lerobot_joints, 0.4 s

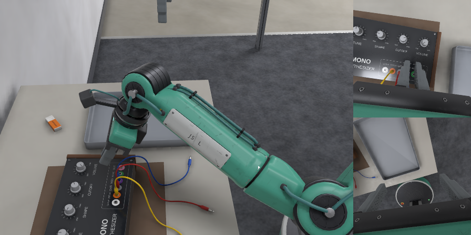R joints 105 17 -93 65 -78 97 -132, 711 -90 303, 0 0 -100, 0 -100 0, 110. L joints 58 25 -39 75 35 -89 30, 801 268 125, 45 4 -89, 8 -100 0, 10. Torso joints 607. Camera 602 846 732, 7 -76 -64, -100 -9 0
{"right_j1.pos": 104.8, "right_j2.pos": 17.3, "right_j3.pos": -92.9, "right_j4.pos": 64.8, "right_j5.pos": -78.0, "right_j6.pos": 97.3, "right_j7.pos": -132.0, "right_grip.pos": 100, "left_j1.pos": 58.0, "left_j2.pos": 25.4, "left_j3.pos": -38.5, "left_j4.pos": 75.4, "left_j5.pos": 35.5, "left_j6.pos": -89.2, "left_j7.pos": 29.8, "left_grip.pos": 9, "t1.pos": 606.6}

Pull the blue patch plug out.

{"right_j1.pos": 104.8, "right_j2.pos": 17.3, "right_j3.pos": -92.9, "right_j4.pos": 64.8, "right_j5.pos": -78.0, "right_j6.pos": 97.3, "right_j7.pos": -132.0, "right_grip.pos": 100, "left_j1.pos": 56.0, "left_j2.pos": 26.2, "left_j3.pos": -38.4, "left_j4.pos": 77.2, "left_j5.pos": 35.0, "left_j6.pos": -88.8, "left_j7.pos": 30.9, "left_grip.pos": 9, "t1.pos": 606.6}
